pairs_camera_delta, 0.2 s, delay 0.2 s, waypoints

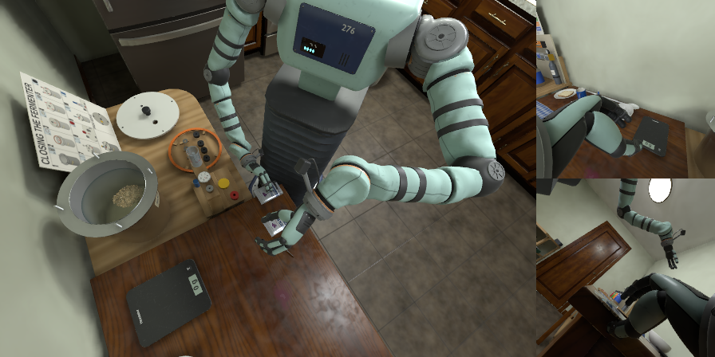R -4 38 934, 37 90 23, 35 10 -93, 40, tips 13 12 105, 18 65 105, 3 63 105. L -10 110 510, -75 15 65, 20 -88 44, 32, tips 13 -17 105, 18 -61 105, 3 -62 105. Base. Camera 868, 7 -44 -90

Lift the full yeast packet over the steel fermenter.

R: position x=+1 y=-1 z=+0 grip=-14 thumb thumb_x=+0 thumb_y=+7 thumb_z=+0 index index_x=+0 index_y=-9 index_z=+0 middle middle_x=+0 middle_y=-9 middle_z=+0 | L: position x=+0 y=+0 z=+0 grip=-1 thumb thumb_x=+0 thumb_y=-1 thumb_z=+0 index index_x=+0 index_y=+1 index_z=+0 middle middle_x=+0 middle_y=+0 middle_z=+0 | base forward=+0 left=+0 turn_left=+0.0
